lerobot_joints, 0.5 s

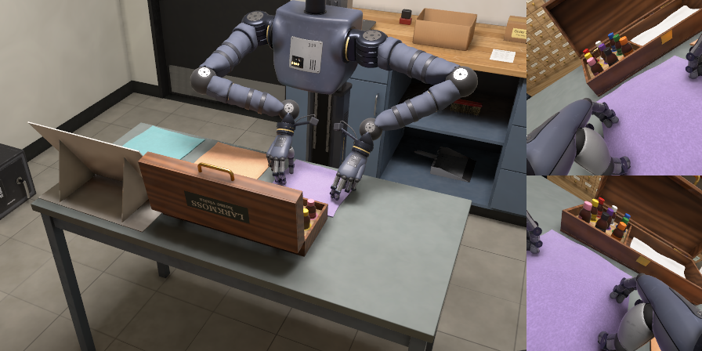R joints 75 9 -109 112 -152 83 -62, 420 85 818, 3 17 -98, 100 2 3, 55, tips 15 12 124, 24 82 125, 7 82 125, -10 40 66, -21 39 60. L joints 77 80 -115 130 19 -42 89, 417 278 818, 4 -18 -98, -100 -1 -4, 56, tips 15 -12 125, 24 -82 125, 6 -82 125, -10 -40 66, -22 -39 60. Torso joints 674. Base. Camera 1839 814 1885, -72 -42 -56, -49 87 -1
{"right_j1.pos": 74.8, "right_j2.pos": 8.9, "right_j3.pos": -108.8, "right_j4.pos": 111.7, "right_j5.pos": -152.3, "right_j6.pos": 82.6, "right_j7.pos": -62.5, "right_grip.pos": 58, "right_thumb_x.pos": 15.4, "right_thumb_y.pos": 11.8, "right_thumb_z.pos": 124.0, "right_index_x.pos": 23.5, "right_index_y.pos": 82.0, "right_index_z.pos": 125.3, "right_middle_x.pos": 6.6, "right_middle_y.pos": 82.2, "right_middle_z.pos": 124.8, "right_ring_x.pos": -9.7, "right_ring_y.pos": 40.0, "right_ring_z.pos": 65.7, "right_little_x.pos": -20.9, "right_little_y.pos": 39.5, "right_little_z.pos": 59.8, "left_j1.pos": 77.5, "left_j2.pos": 79.8, "left_j3.pos": -115.3, "left_j4.pos": 129.8, "left_j5.pos": 18.6, "left_j6.pos": -41.6, "left_j7.pos": 88.5, "left_grip.pos": 58, "left_thumb_x.pos": 14.6, "left_thumb_y.pos": -11.6, "left_thumb_z.pos": 124.6, "left_index_x.pos": 23.6, "left_index_y.pos": -82.2, "left_index_z.pos": 125.3, "left_middle_x.pos": 6.3, "left_middle_y.pos": -82.4, "left_middle_z.pos": 125.1, "left_ring_x.pos": -10.3, "left_ring_y.pos": -40.2, "left_ring_z.pos": 66.1, "left_little_x.pos": -21.7, "left_little_y.pos": -38.8, "left_little_z.pos": 59.6, "t1.pos": 674.0, "forward.pos": 0.0, "left.pos": 0.0, "turn_left.pos": 0.0}

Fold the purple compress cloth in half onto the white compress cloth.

{"right_j1.pos": 74.7, "right_j2.pos": 8.8, "right_j3.pos": -108.9, "right_j4.pos": 111.3, "right_j5.pos": -152.4, "right_j6.pos": 82.3, "right_j7.pos": -62.5, "right_grip.pos": 33, "right_thumb_x.pos": 16.0, "right_thumb_y.pos": 31.3, "right_thumb_z.pos": 122.1, "right_index_x.pos": 23.0, "right_index_y.pos": 72.7, "right_index_z.pos": 124.8, "right_middle_x.pos": 6.3, "right_middle_y.pos": 73.3, "right_middle_z.pos": 123.7, "right_ring_x.pos": -9.7, "right_ring_y.pos": 40.0, "right_ring_z.pos": 62.7, "right_little_x.pos": -20.9, "right_little_y.pos": 39.5, "right_little_z.pos": 56.8, "left_j1.pos": 77.2, "left_j2.pos": 79.6, "left_j3.pos": -115.3, "left_j4.pos": 129.5, "left_j5.pos": 18.2, "left_j6.pos": -41.4, "left_j7.pos": 88.9, "left_grip.pos": 35, "left_thumb_x.pos": 15.9, "left_thumb_y.pos": -30.4, "left_thumb_z.pos": 122.0, "left_index_x.pos": 23.1, "left_index_y.pos": -74.0, "left_index_z.pos": 124.8, "left_middle_x.pos": 6.4, "left_middle_y.pos": -74.1, "left_middle_z.pos": 123.6, "left_ring_x.pos": -10.3, "left_ring_y.pos": -40.2, "left_ring_z.pos": 63.1, "left_little_x.pos": -20.6, "left_little_y.pos": -38.8, "left_little_z.pos": 57.1, "t1.pos": 673.7, "forward.pos": 0.0, "left.pos": 0.0, "turn_left.pos": 0.0}
